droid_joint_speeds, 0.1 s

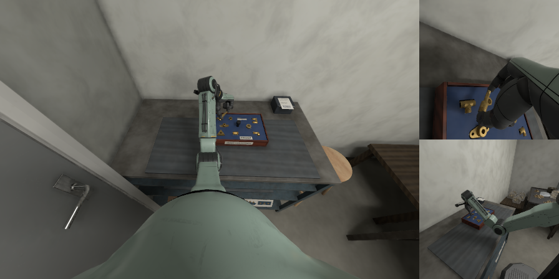R joints 1 42 87 -32 -103 22, 742 -108 909, -13 -15 -98, 75 -66 0, 34, tips 19 19 149, 19 90 150, 8 54 75, -14 52 67. Torso joints 514. Base. Camera 105 -2 1486, 60 -2 -80, -3 -100 0

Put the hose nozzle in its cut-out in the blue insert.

[0.09, 0.16, -0.34, -0.22, -0.14, 0.53, 0.84, 0.000, 0.000, 0.000, 0.000, 0.000, 0.000, 0.000, 0.000, 0.000, 0.000, 0.000, 0.000, 0.000, 0.000, 0.000, 0.00]
